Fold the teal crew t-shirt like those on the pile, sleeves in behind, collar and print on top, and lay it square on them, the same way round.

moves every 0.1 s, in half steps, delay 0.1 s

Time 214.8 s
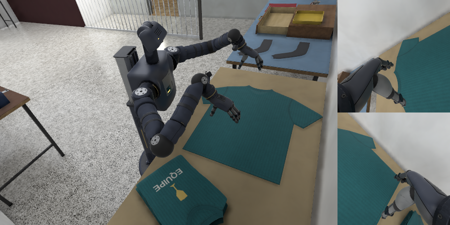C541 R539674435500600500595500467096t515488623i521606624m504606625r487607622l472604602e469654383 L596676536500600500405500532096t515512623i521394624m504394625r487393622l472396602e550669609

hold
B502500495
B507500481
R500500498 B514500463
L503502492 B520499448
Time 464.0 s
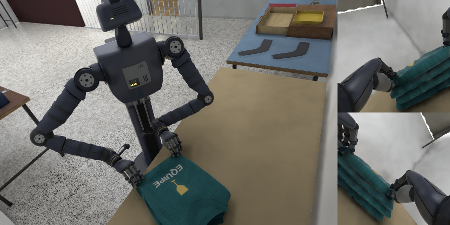C541 R434711383558558443550419469000t520540625i522556627m503549626r487547621l472549609e328656414 L474710412537556425472583548001t512461624i522447627m502443628r487452622l473451609e523687490

hold
hold
hold
hold
Rt501543474i496468484 L502500498t509456475
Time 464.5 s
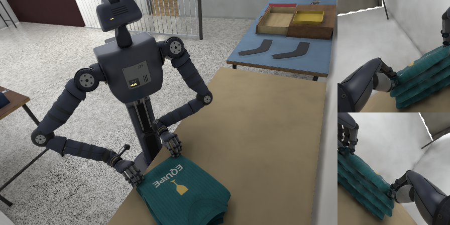C541 R434711383559557442549418470000t520540625i522556627m503550626r487547621l472549609e329657414 L474711413537555425473584547001t512461624i522447627m502443629r487452622l473451609e522689492

R502498498t499532483i497478490m501493495r500505501l499505501 Lt507468484i497520491m503513492r500496501l498495501
R502496496t496506496i499496497m501508499r499514501l498512501 L504498498t504493496i499501497m502498497r500488501l498486501
R502494496t495487499i499510498m501517499r500517501l500518500 L504496496t503511500i499487499m502487499r499479501l499484501
R502494498t495484500i499514499m501516499r501511499 L502494496t503515501i499484500m501489498r500484499l501484500
R502494498t496483500i499513498m501514499r501510499 L500494498t503516501i499486499m500491498r501491499l501491499
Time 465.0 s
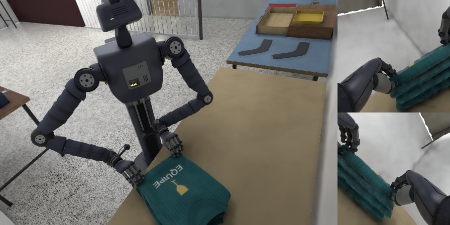C541 R434711382559557442550418470011t517535624i521561626m504561625r487562622l471563610e329656414 L475710412537555425473584548012t514465623i521440626m504435627r486437623l471437610e523688492

R502494498t498491500i500506499m500506500l501506500 L502494498t501508500i499494499m500498498r501497499l501495499
R502496498t500498500i500499499m500501500 L502496498t500502500i500500499
R502498498t500502501i500498501 L500498498t499499500i500502500m500501500
L500498498
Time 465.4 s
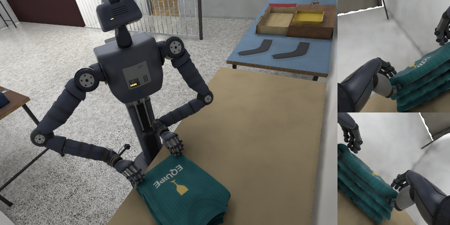C541 R434710382559557442549418470031t515523624i521569625m504570625r488569621l473571610e329656414 L475709412537555425473584548031t516476624i521430625m504431625r487431622l472430609e523688492

R498498502 L500498502
R496498506 L498498506t500499500
R493498510 L493500510
R493500512 L491500509
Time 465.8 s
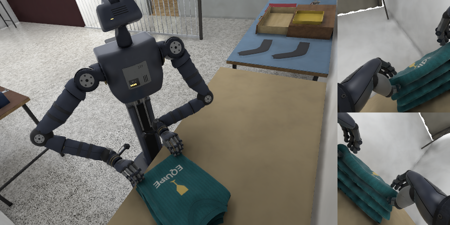C541 R434709383559557442549418470028t515525625i521569626m504569625r488569621l473571610e328656414 L475709412537555425473584547029t515475624i521432625m504431625r487431622l472430609e523688492

R491500511 L491498511
R491500511 L491498513
R491500511 L491500513
R491498511 L491500511
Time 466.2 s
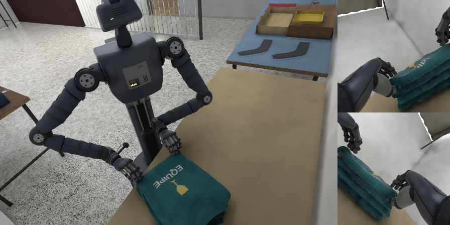C541 R432709385559557442549418470028t515525625i521569626m504569625r488569621l473571610e327655415 L473709415537555425473584548028t515475624i521432625m504431625r487431622l472430609e522689493

R493498510 L493498508
R496500506 L496498506e493504510
R498500504 L498500504e495504512
R500500502
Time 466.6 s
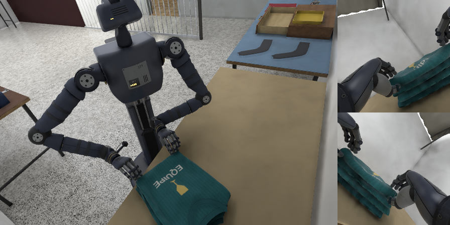C541 R431709387559557442549418470028t515525625i521569626m504569625r488569621l473571610e326654416 L471709416537555425473584548028t515475624i521432625m504431625r487431622l472430609e521690494

hold
hold
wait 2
R500494500502500502500 L500496502502500502500
R498490500504500504500 L500490502506500504500
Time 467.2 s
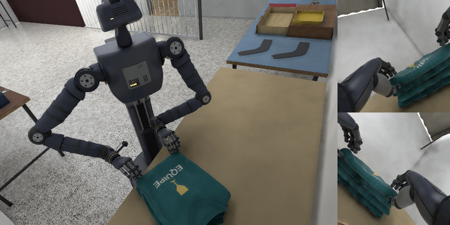C541 R431709387559557442549418470028t515525625i521569626m504569625r488569621l473571610e326654416 L471709416537555425473584547028t515475624i521432625m504431625r487431622l472430609e521690495

R498482500510500507500 L502482502510500507500
R498476498513500509500 L502474500513500509500
R498470498517500513500 L502470500517500513500
R498468498521500516500 L502468500521500516500
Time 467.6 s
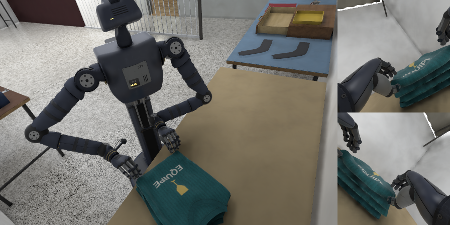C541 R430706387556563446553423465028t515526625i521569626m504569625r488569621l473571610e324650415 L472706417534561429469579553028t515475624i521432625m504431625r487431622l472430609e522689495

R500470498523500516500 L502470500523500516500
R502474496523500516500 L504474498523500516500e505496490
R502478494525500518500 L506478494523500518500e505494486
R505480490525500518500 L509480493523500518500e503496486
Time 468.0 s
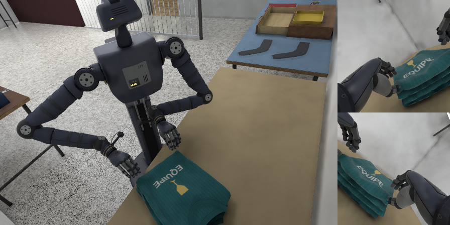C541 R430700387547577458561437453028t515526625i521569626m504569625r488569621l473571610e321641414 L472700417526576440460565565028t515475624i521432625m504431625r487431622l472430609e523689495

R507482488525500518500 L509482491525500518500e501496486
R507484486525500518500 L511484489525500518500e501494484
R509486485527500518500 L513484485525500518500e501494482
R511488481527500520500 L515486483527500518500e502494480
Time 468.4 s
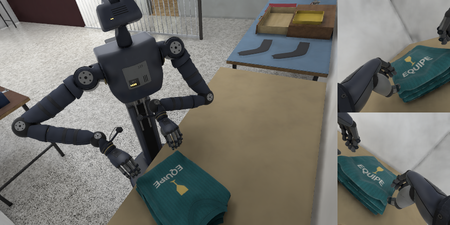C541 R431697385536589473569455443028t515526625i521569626m504569625r488569621l473571610e321636411 L473697416515588456453546575028t515475624i521432625m504431625r487431622l472430609e524688492

R514490479527500520500 L517488481527500520500e500492478
R514492479527500520500 L517490481525500518500e502492478
R513494481525500518500 L515494481523500516500e502492478
R511494483521500514500 L513496483519500513500
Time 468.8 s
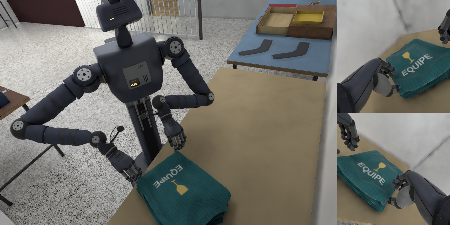C541 R433695381523597491574477437028t515526625i521569626m504569625r488569621l473571610e326633405 L476694412502596474448523582028t515475624i521432625m504431625r487431622l472430609e524686487

R509498489515500509500 L511496489513500511500
R505500492510500507500 L509498493510500507500
R502500496
hold
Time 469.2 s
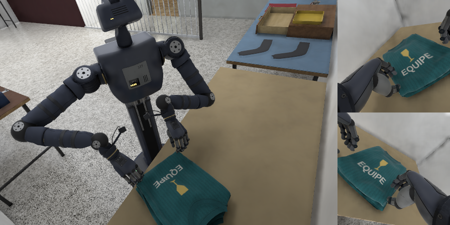C541 R434694378515599503575491435028t515526625i521569626m504569625r488569621l473571610e330632400 L478694410494599485447510584028t515475624i521432625m504431625r487431622l472430609e524685484

hold
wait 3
L502502500
hold
hold
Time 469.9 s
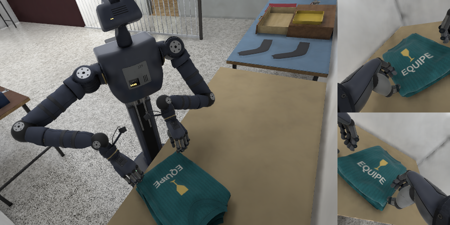C541 R435694378515599503575491435028t515526625i521569626m504569625r488569621l473571610e330632400 L478694410494599485446509584028t515475624i521432625m504431625r487431622l472430609e524685484

L500500500
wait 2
R498504506502500502500 L496504504502500502500
R497508512504500502500 L491510507504500502500
R495516518504500502500 L489518515504500504500
R491524519506500504500 L487522519506500504500
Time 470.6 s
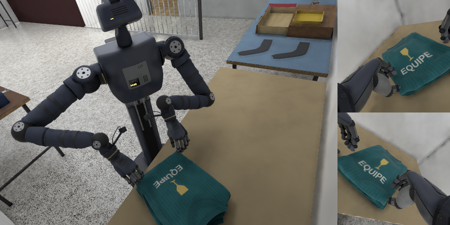C541 R434695379514599505575493435028t515526625i521569626m504569625r488569621l473571610e330632400 L478695411493599487446507584028t515475624i521432625m504431625r487431622l472430609e524685485

R489528519506500504500 L489526519506500504500
R489530517506500504500 L491530515506500504500
R491532511506500504500 L493532512506500504500
R495532508506500504500 L495532508506500504500
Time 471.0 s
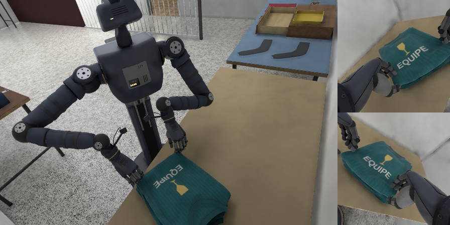C541 R432700383511599508576497435028t515526625i521569626m504569625r488569621l473571610e330633401 L475700414490599490446503584028t515475624i521432625m504431625r487431622l472430609e522687489

R498534506506500504500 L498534506506500502500
R498532504 L498534504504500502500
R500526502502500502500 L498528502502500502500e503500508
R500520500 L500518500502500502500
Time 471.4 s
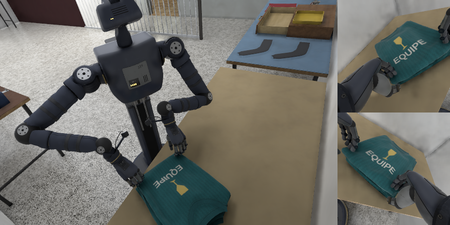C541 R431708385508599512576502435028t515526625i521569626m504569625r488569621l473571610e331636400 L474708416487599494446498584028t515475624i521432625m504431625r487431622l472430609e522689492

R500514500 L502514500
R500510500502500500500 L500510500
R500508500r500500501 L500508500
R500506500m500500501 L500506500
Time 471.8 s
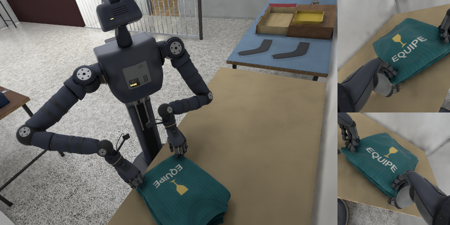C541 R431711385507599513575503434028t515526625i521568626m504569625r488569621l473571610e332637400 L474711416486599495446497584028t515475624i521432625m504431625r487431622l472430609e523689493

R500506500i501500499m500500501
Lm500500501
hold
Rm500501501 L498504502
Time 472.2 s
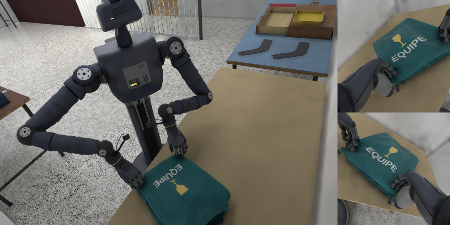C541 R431712385508599513576503435027t515526625i521568625m504568625r488569622l473571610e332638400 L474712416486599495446497584028t515475624i521432625m504432625r487431622l472430609e523689494

hold
R498500502i500501501 L500500500
R498496502i499501501r500500499 L500494500
R500488500m500501501 L498488500
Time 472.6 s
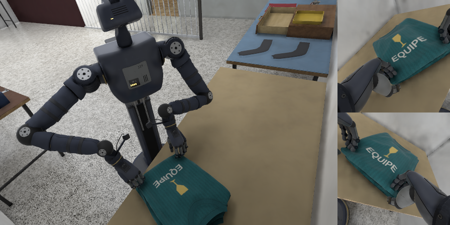C541 R431711385507599513576503435028t515525625i522568625m504568625r488569622l473571610e332637400 L474711416487599495446497584028t515475624i521432625m504432625r487431622l472430609e523689494

R500482500e500486496 L498482500
R500478500 L500478500
R500478500498500500500 L502478500
R500470500r500500501 L500470500498500498500
